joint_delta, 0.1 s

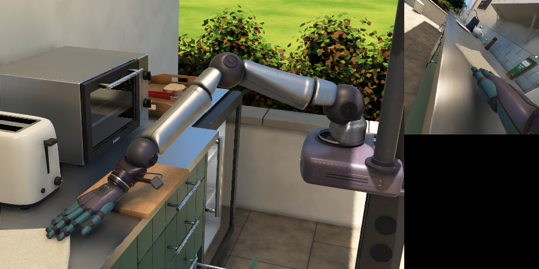R joints -18 75 47 63 -67 11 15, 576 538 871, 13 22 -97, 44 86 25, 31, tips 55 104 75, 26 145 95, 4 156 99, -18 146 96, -39 121 88. Torso joints 701. Camera 30 1467 1535, 27 -90 -35, -95 -30 3

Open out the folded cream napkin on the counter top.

R617617746457586682104484t500500500i500496504m500491510r500497504l500502497
